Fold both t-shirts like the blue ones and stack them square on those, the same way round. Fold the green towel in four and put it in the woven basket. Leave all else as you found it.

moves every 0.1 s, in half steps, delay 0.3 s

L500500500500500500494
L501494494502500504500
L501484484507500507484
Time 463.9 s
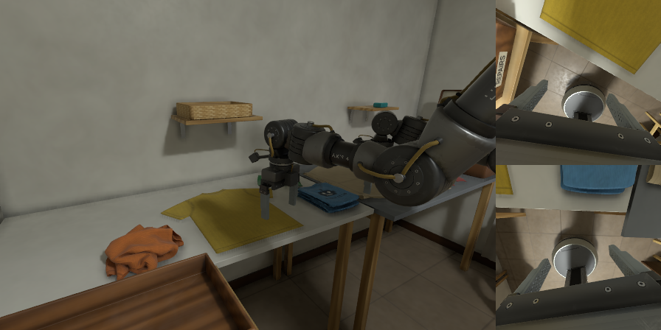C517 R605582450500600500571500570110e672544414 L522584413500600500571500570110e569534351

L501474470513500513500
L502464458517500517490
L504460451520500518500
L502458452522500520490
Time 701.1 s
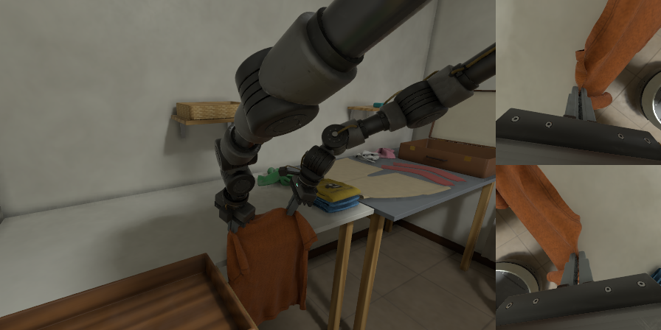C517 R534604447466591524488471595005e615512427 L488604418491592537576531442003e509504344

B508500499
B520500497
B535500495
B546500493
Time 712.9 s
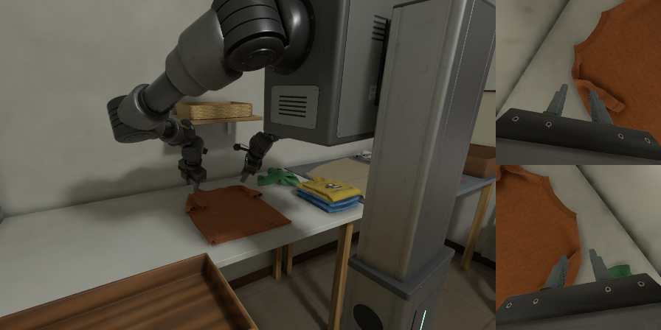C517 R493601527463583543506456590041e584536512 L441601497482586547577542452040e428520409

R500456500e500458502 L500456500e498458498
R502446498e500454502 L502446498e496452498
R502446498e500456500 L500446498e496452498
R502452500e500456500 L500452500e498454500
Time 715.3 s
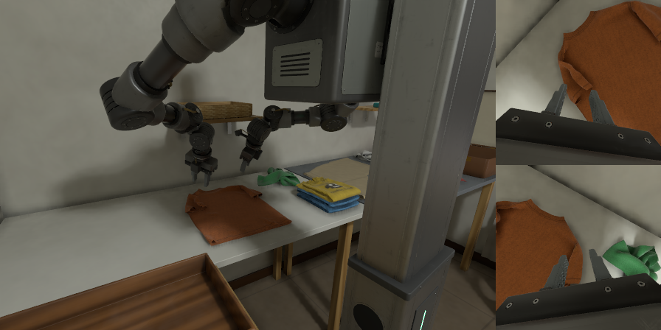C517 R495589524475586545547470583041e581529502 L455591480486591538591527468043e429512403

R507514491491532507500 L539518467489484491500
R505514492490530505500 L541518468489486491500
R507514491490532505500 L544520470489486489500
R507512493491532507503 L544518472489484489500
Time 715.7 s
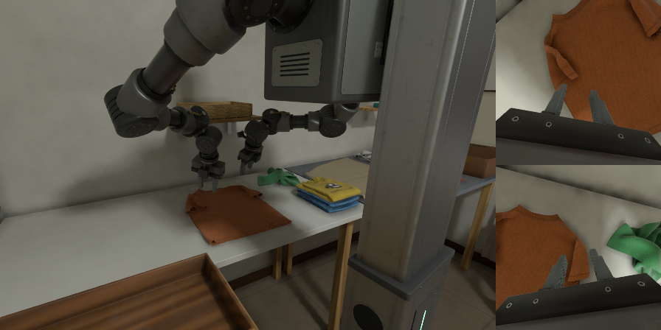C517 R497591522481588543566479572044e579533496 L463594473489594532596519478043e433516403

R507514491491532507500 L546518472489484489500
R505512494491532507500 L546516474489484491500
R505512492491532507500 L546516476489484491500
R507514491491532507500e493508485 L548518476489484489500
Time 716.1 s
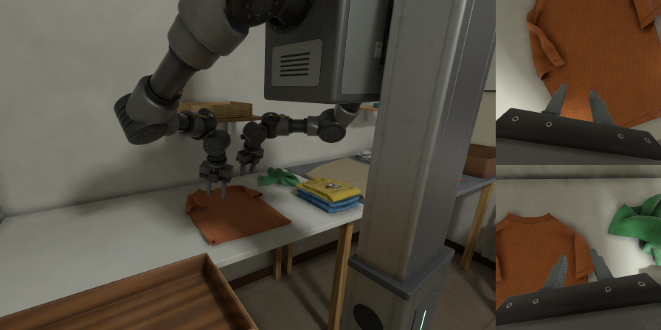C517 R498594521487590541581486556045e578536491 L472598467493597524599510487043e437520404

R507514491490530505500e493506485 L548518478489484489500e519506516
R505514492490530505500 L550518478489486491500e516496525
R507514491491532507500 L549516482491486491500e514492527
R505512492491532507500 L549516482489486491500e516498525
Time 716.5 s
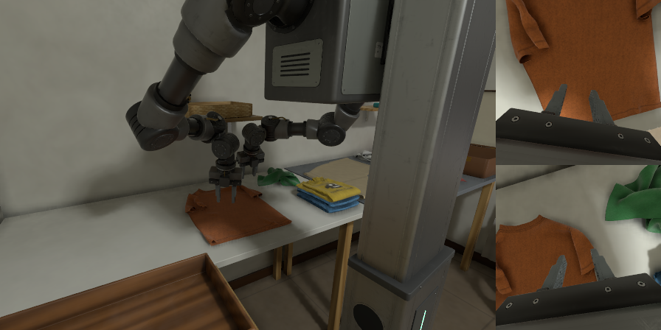C517 R499597519492593537593494537047e576538487 L482602462498599516600502498043e443524406

R505508494492526505500 L539512487491488491500e516500519
R504508496496516502500 L527508492494492495500
R502504498498508502500 L514504495498494496500
hold
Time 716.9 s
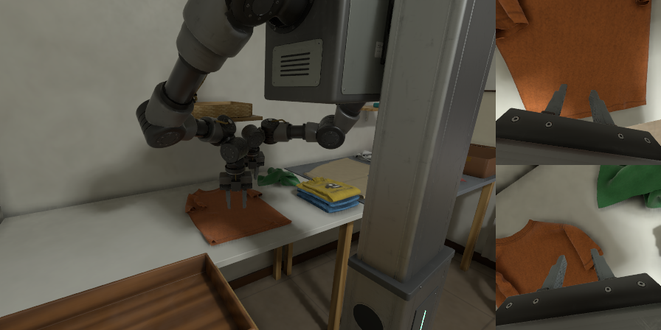C517 R501600517495595532599499517047e575540483 L491605459503600509600496508043e446523411

L500500500500500500500
hold
hold
hold
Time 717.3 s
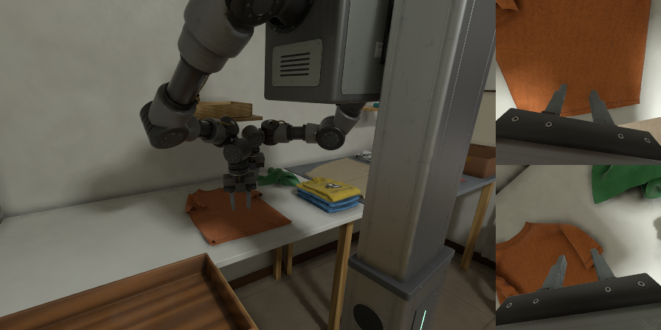C517 R501600517496595531599500513047e575541482 L493606458505600508599495510043e447523412

hold
hold
L500498502
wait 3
B500500504
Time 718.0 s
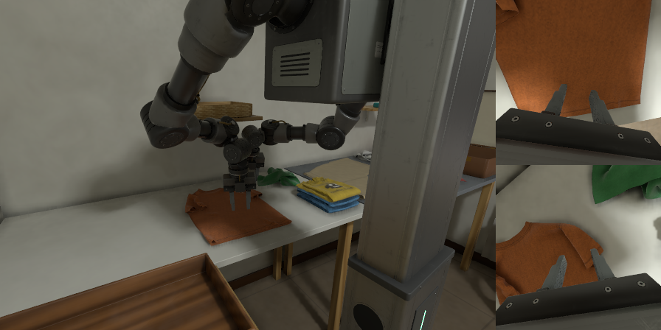C517 R501600517495595531599500514047e575541482 L493606459504600508599495510043e447523412

B500500516
B500500533
R496500498 L498500496 B500500549
B500500561
R496498496 B500500568
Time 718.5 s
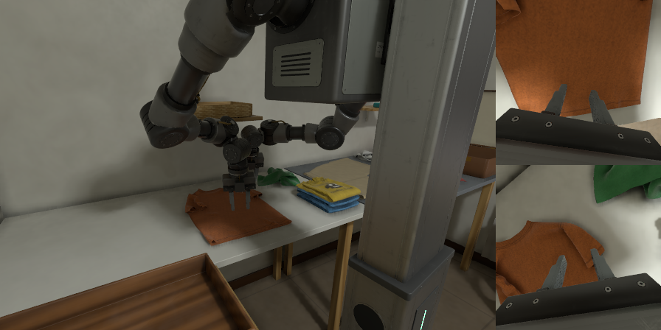C517 R497600515494595531599500516047e571541483 L491606457504600508599495513043e446523407

L498500498 B500500571
B500500568
B500500561
B500500550
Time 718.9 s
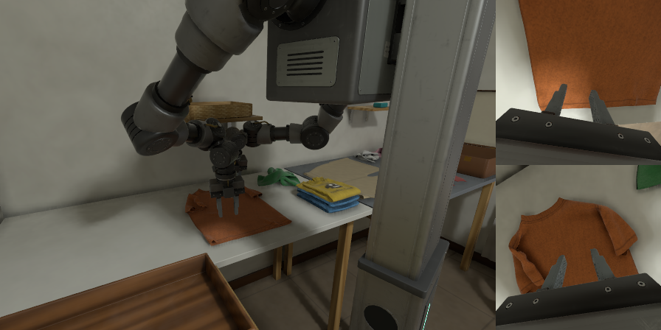C517 R475600502489595529594500534047e553541483 L479606443503600509595495530043e444523385

L502500502 B500500535
R502500502 B500500517
R502500504
R504500506 L502500504
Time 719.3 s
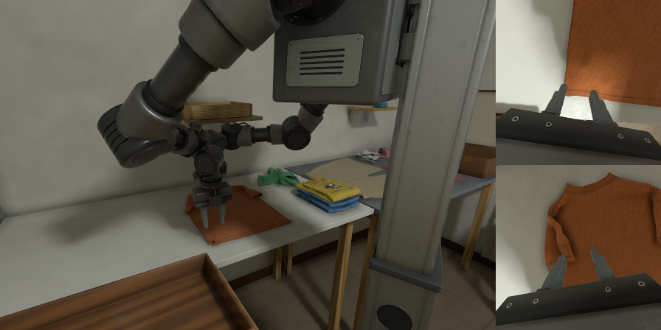C517 R457600485485595527587500549047e539541480 L471606428501600509589495545043e446523367

hold
hold
hold
R498508498498500498500 L500506498498500500500
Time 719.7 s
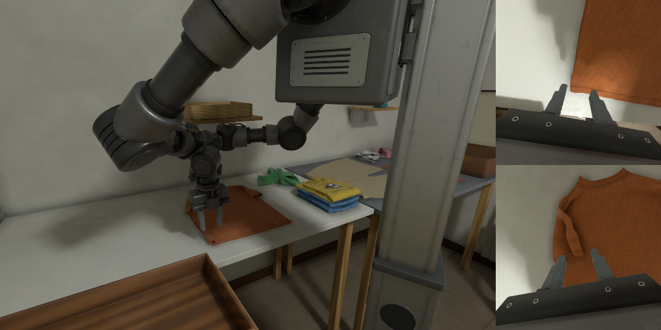C517 R456600484484595527587500550047e538541480 L471606427501600509588495547043e446523367

R496520500496500498500 L502514498496500500500
R492530501494500497500 L506524496494500501500
R490538501492502495500 L503530494492502501500
R490540499492502495500 L504532496490502501500
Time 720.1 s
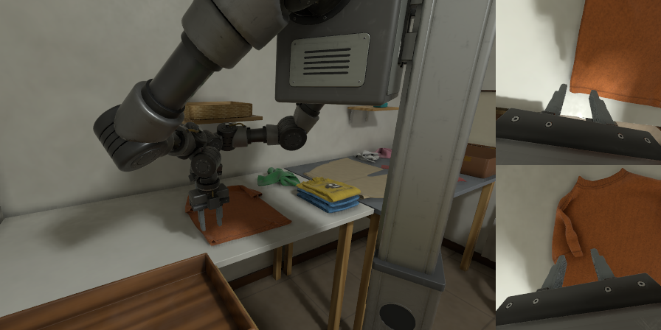C517 R456601484485595526587500550047e538540480 L471607427501600508588495547043e447524367

R494542501492500495500 L502534496492500501500
R496540502494500497500 L502534498494500501500
R498540504496500498500 L502532500
R498532502 L502524502
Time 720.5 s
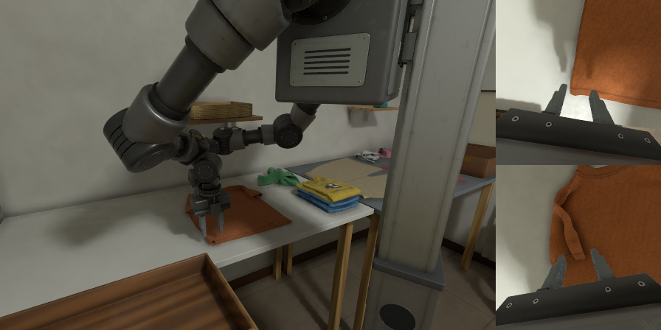C517 R454609484488597521587500549047e533538479 L472613426501600502589498546043e450526371

R498522502 L500518498
R500510500 L498508498
R500504502
L498506498498500502500
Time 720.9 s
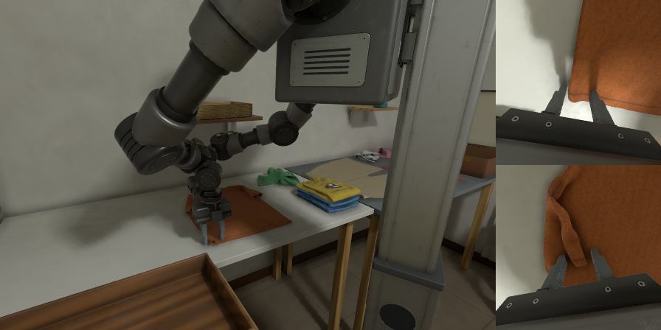C517 R454616485490598518587500549047e530536479 L472618426501600500589499546043e452527372

hold
hold
hold
hold
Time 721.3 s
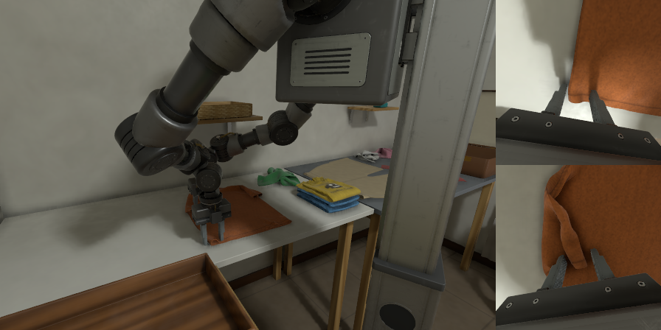C517 R454617485490598518587500549047e530536479 L472618426501600501589499546043e452527372

R498502498
hold
R498500498
hold
hold
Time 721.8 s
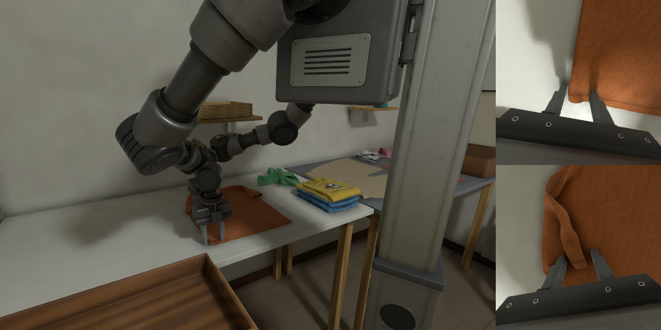C517 R453617485489598518587500549047e529536478 L472618426501600500589499546043e452527372

hold
R498500498500500500494 L500506500498500502496
R496500498500500500490 L502506500498500502491
R496500498 L504506502
R496502498500500500493 L504506500500498502495
R494500497 L504508500
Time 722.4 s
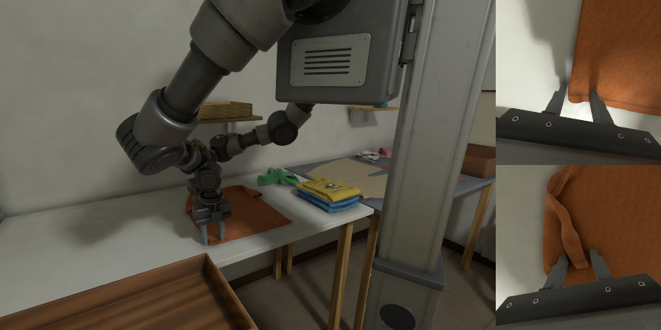C517 R453617485489598518587500549037e529536478 L472618427500600500589499546034e452527372

R494500497500500500495 L504508500500500500495
L506506501
R496502498500500498495 L504506502498500500495
R496500498 L506506501
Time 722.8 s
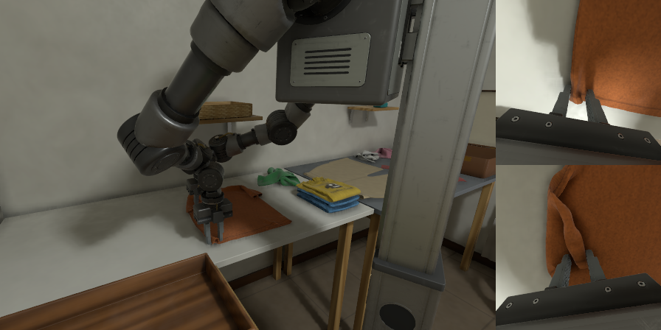C517 R452617484489598518587500549025e528535478 L473618427500600501589499546024e453528372

R494500499500500500495 L506506501498500502496
R496500498
R496500498500500500495 L506508499500500500495
R496502498 L506508499
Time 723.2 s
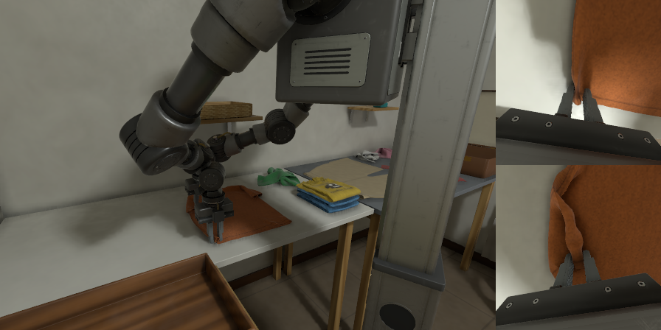C517 R451617484490598518587500549015e527534477 L474618428500600500589500546014e453528374

R496502498500500500497 L506506499500500500497
R496500496 L506508501
R496500498 L506508501
R496500498 L506506501
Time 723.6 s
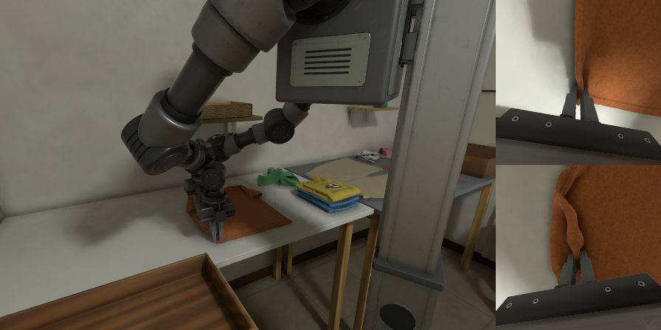C517 R450617483490598518587500549005e526534476 L475618428500600500589500546004e454528374

R494500499 L506508499
L504508500
hold
hold
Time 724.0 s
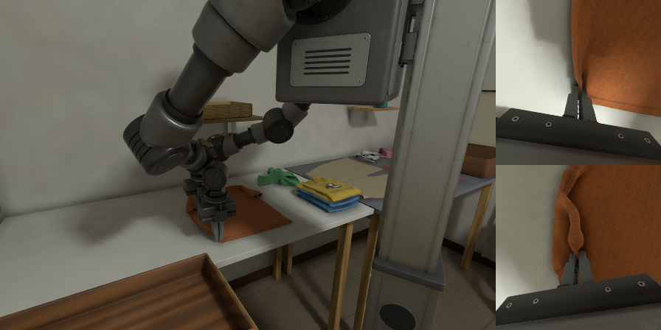C517 R450617483490598518587500549005e525533476 L476618429500600500589500546004e454528375

hold
hold
R500502502
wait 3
R498490502502500502500 L504502498
R494478503506500503500 L504498498
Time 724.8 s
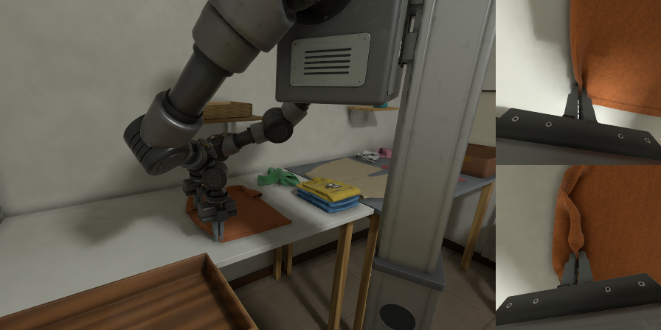C517 R449617483490598518587500549005e525533476 L476618429500600500589500546004e455528375

R490462503512494505500 L504490500
R486454503516488505500 L506484501500500498500
R489450507518486504500 L508480505502500496500
R491448509518486504500 L510482505
R495448512516484503500e506494528 L511484507502500496500
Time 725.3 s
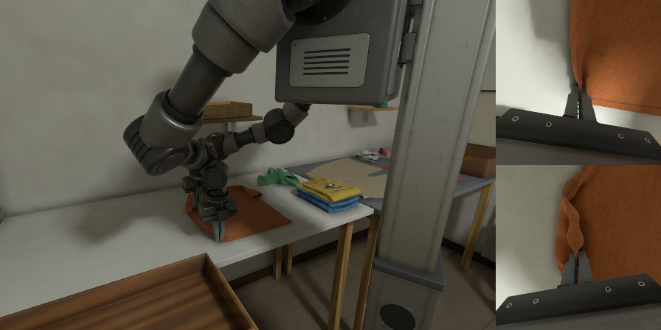C517 R448612483486596524586499552005e527534478 L476617429500600500589500546004e454528375

R497448516516482501500e506492528 L515486507502500496500
R502450520516482501500 L515486509
R508454521516482499500 L517488509502500498500
R516458525516480497500 L517492511504500498500
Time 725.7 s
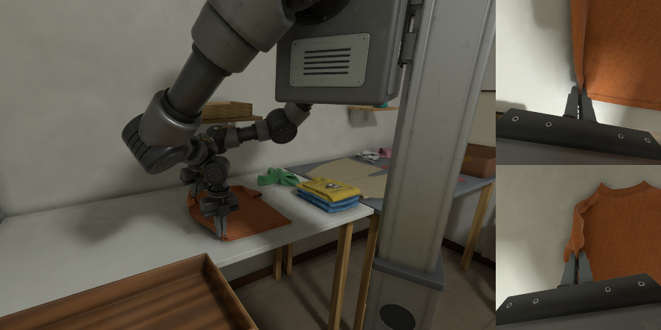C517 R446601485481592534580494560005e529534483 L479614430503600501589497546004e454527375

R522464526516480495500 L517494509502500496500
R524476522512484495500 L515498509
R519486516508488497500 L510498505502500498500
R513494511 L506500501
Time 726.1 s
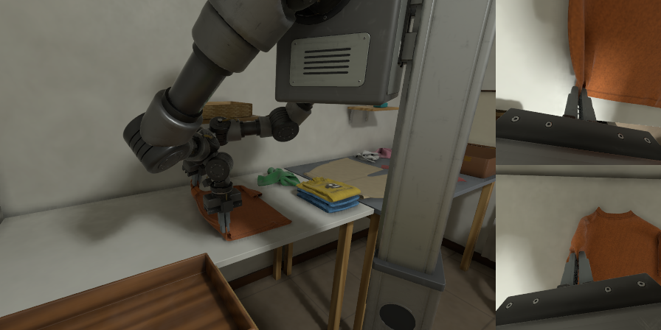C517 R448592490477588541570486570005e533534488 L482612432505600503589494546004e455527376

R506498503502498498500
hold
hold
hold
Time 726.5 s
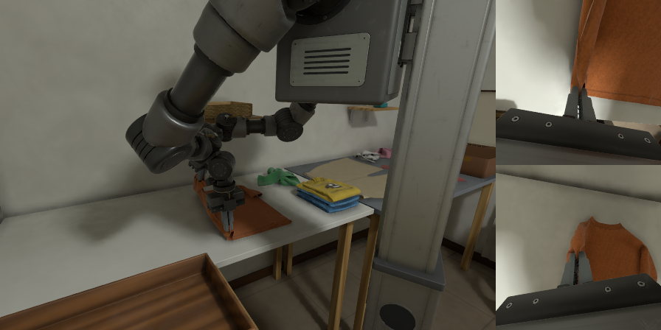C517 R452589493475587543565482574005e536535490 L484611433506600504589493546004e455528376

hold
hold
R500498498
hold
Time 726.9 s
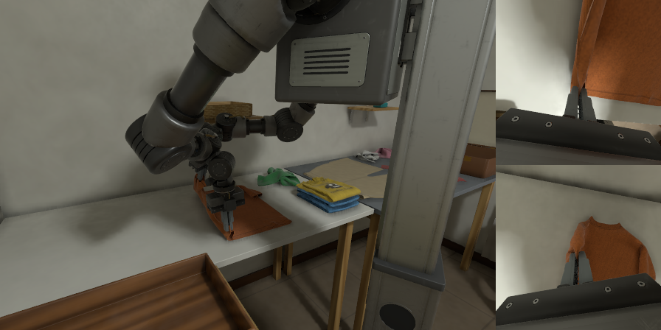C517 R452589493476587544565481574005e536535490 L484611433506600504589493546004e455528376

R500500498
hold
hold
hold
hold
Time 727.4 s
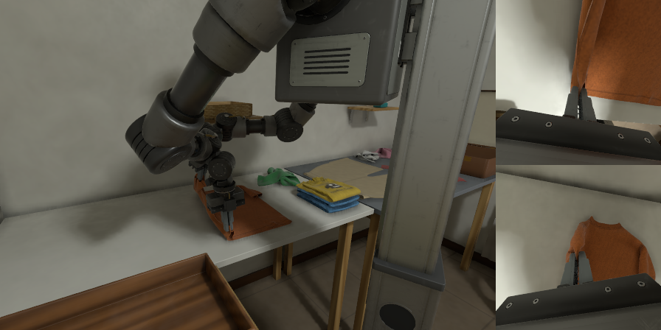C517 R452589493476587544565481574005e536535490 L484611433506600504589493546004e455528376

hold
R510500505500496498500 L502500502
R521500512502492496500 L506500503
R534504521501490494500 L510502505500500498500
R538506525501488494500 L510502505
R540512525501486492500 L510502505502500496500
R538514523501484490500 L511502507
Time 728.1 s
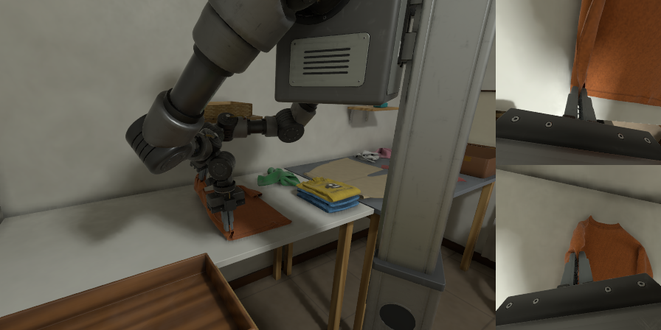C517 R455589494476587543562479576005e540536491 L484611433506600504589493546004e456528377

R536518521499484490500 L510502505502500498500e500498502
R534520521499484490500 L510502505502500498500e500498504
R532526521499486492500 L508504505
R530532518499486492500 L511506507502500498500
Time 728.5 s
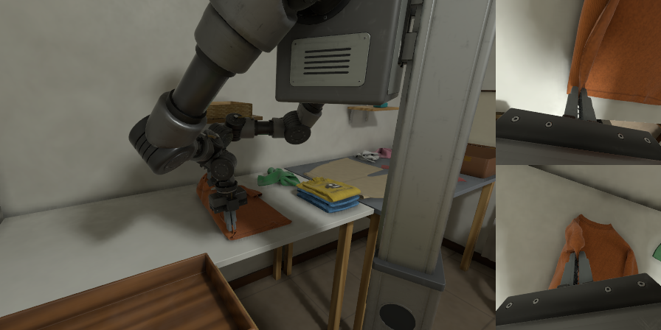C517 R463592499477588541552476582005e547538494 L487612434509600504588490546004e456528377

R528538518499486490500e513488529 L510506505
R525540514499486490500 L508508503502500498500
R523540514499486492500 L506508503
R523542512497486492500 L506508505
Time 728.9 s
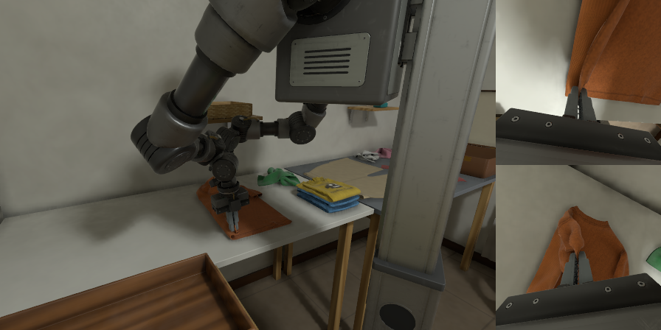C517 R469597503478590538542473587005e551538499 L489613435510599506588489546004e457529378

R519540510497488492500 L510506505502500498500
R517540509497488492500 L508508503
R513534507497490494500 L506508501
R508526503498492496500 L504506502500500498500
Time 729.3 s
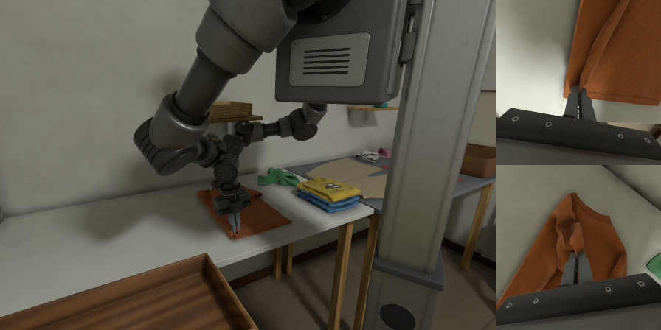C517 R474606506480591535532472591005e553535503 L490614436511599506588488546004e459530378

hold
hold
R500500500
R500500500
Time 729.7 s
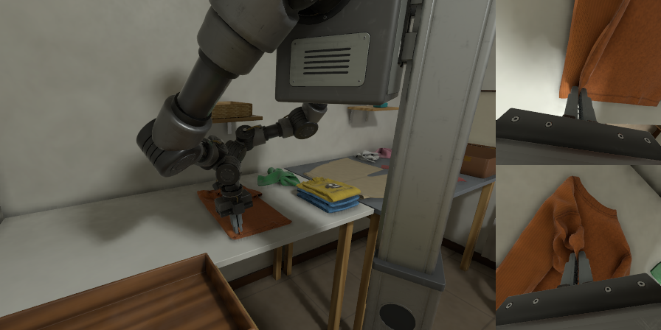C517 R476612507481593533524472593005e553535504 L491616437512599506588486545004e459530378

hold
hold
R498508500498500498500 L500502500
R498514500496500498512 L500504500500500500512
R499510506498500498500 L504502502
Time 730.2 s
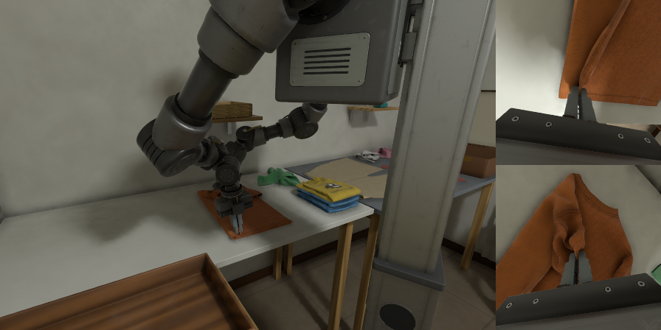C517 R476612507481593533524472593005e553535504 L491616437512599507588486545004e459530378

R503502510500500500528 L508500505500500500528
R503496516500500500500 L515496507502500498500
R506496518500500500521 L517496509504500496523
R506494520 L517494509503500494500
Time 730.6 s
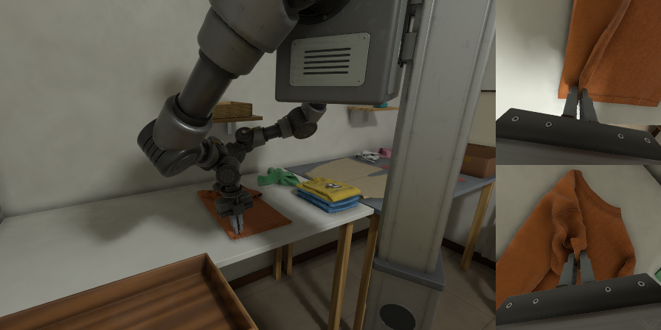C517 R476614508482593532524473593023e552534504 L492616437512599507588486545021e460530379

R506496518 L515492509503500494500
R504496520 L517490511505500492500
R504496522 L519490510505500492500
R506494526 L519488510505500492500
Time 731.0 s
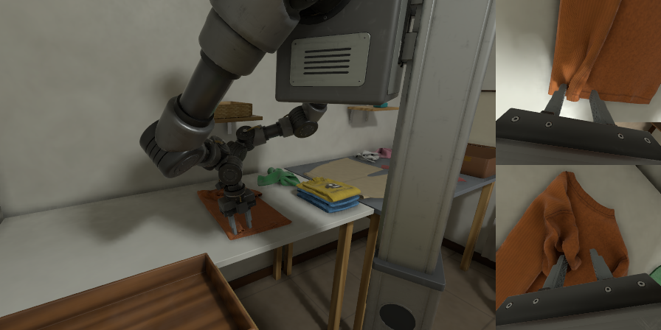C517 R477613512482593531524473593044e554534506 L495615439516598509587482545044e461531379

R508492525500500500503 L519486510505500492503
R508484525 L517480509503500492500
R506476518 L510476505
R500462504e499492510 L498468500502500498500
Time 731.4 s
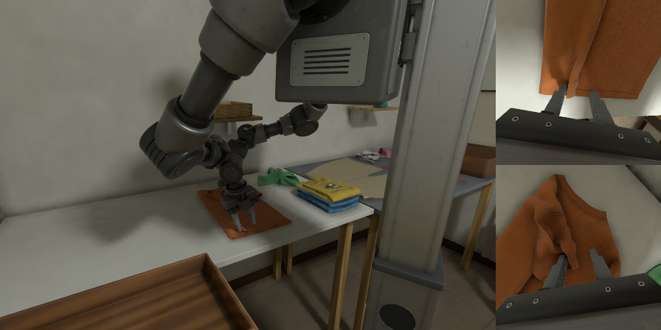C517 R478612517482593531524473593044e555532508 L499613441522597512586475544044e461531378

R497456492 L490466495
R497466492 L490474495
L496490496
hold
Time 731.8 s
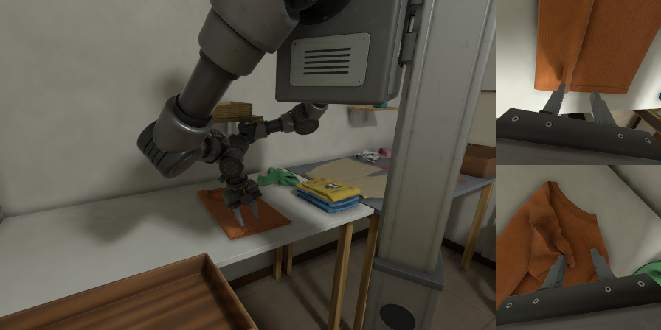C517 R479605518482593532524473593047e555531510 L499607442524596514586473544047e458530377

hold
hold
R511500483 L485490491502502504500
R525498464498502500500 L466480481505506510500e469482485
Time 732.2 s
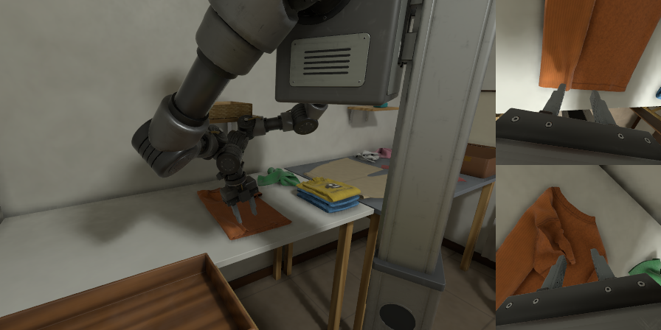C517 R479604518482593531524473593047e555531510 L499605441524596514586473544047e458530377

R541498442496506502500 L443468471506512518500e444460481
R548494430494506503500 L433464464506516522500e438452477
R550486423488506503500 L424464460508516521500e443458465
R540478426482506506497e521532458 L429470464508516521500e449460462
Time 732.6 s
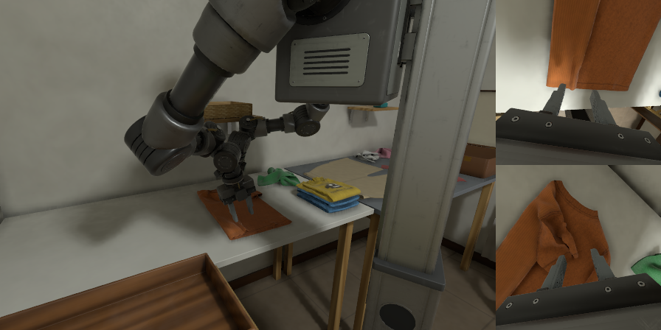C517 R483604512482594531526475593047e559535507 L493602438518597515589477540047e452526374

R521478442486504505500e496486518 L446480475505512516500e464468475
R517488464490502501500e476444570 L467490485503508510500
R521494484492502499500e480446568 L477496490501506506500
R523496486490502499500e493470537 L479496492501504506500
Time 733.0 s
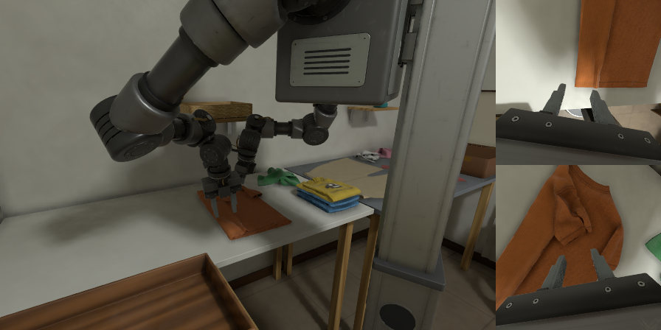C517 R491600497479595523530484594044e564539502 L479595431506598519595489529047e442518368

R516492479492502501500e497486516 L481496492503504508500
R512488477494502501500e495486512 L481496488503504508500
R512488475492502501500e495482516 L477496488503506506500
R521486460488502501500e492474525 L461496485503510508500
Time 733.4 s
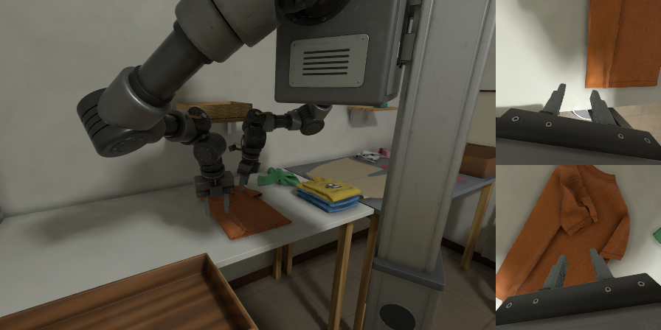C517 R495599493479596518532489594044e561532512 L475595429502598520596493525047e439516365

R533484441484504501500e486468529 L440500479503518512500
R544482422484506495500e460454529 L422500477503522514500
R547486418487506491500e429444520 L414498481503524512500
R545488416491506487500e412446509 L409498490503526512500
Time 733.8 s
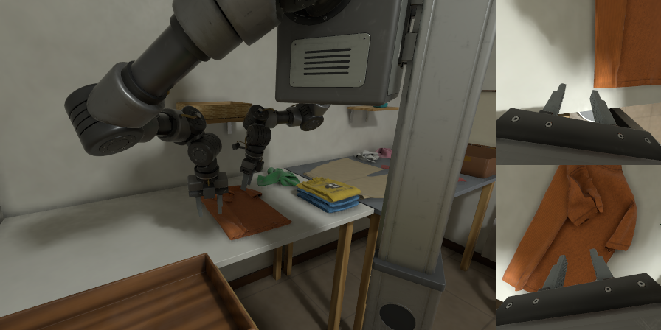C517 R499596485478597512534496594044e560527516 L467594426497598522598499518047e436514360

R545492420491508487500e411456494 L409500496503526512500
R538494432491506489500e427468486 L424500501503522510500
R530498453493504491500e457488486 L446500501501514508500
R518500474 L470498501500508504500
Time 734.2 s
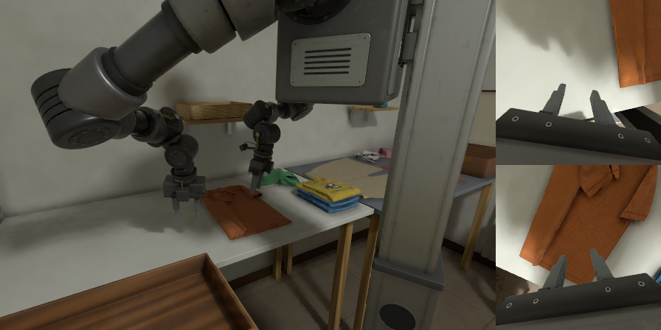C517 R508593468485599505538501592044e545517518 L449594423493597524600507500047e431508351

R507500489 L488498503
L498500500
hold
hold
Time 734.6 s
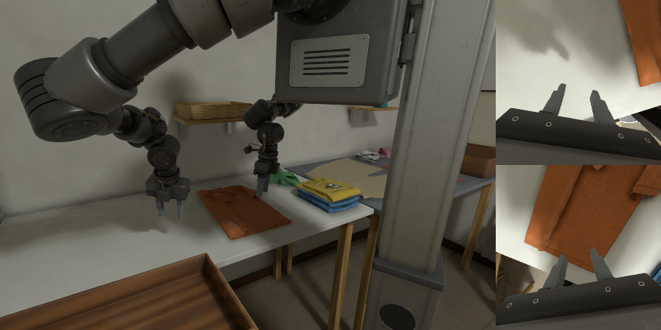C517 R512593462489599503540502592044e539516516 L441594424492596525599510493047e430506349

hold
L502500500
L504500500
hold
hold
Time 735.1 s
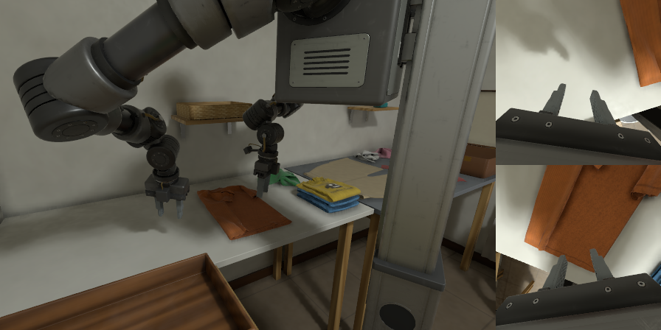C517 R512593462489599503540502592044e539516516 L441594423492596526599510493047e430506349

hold
B500500498
B501500491
B502500478
B503500464
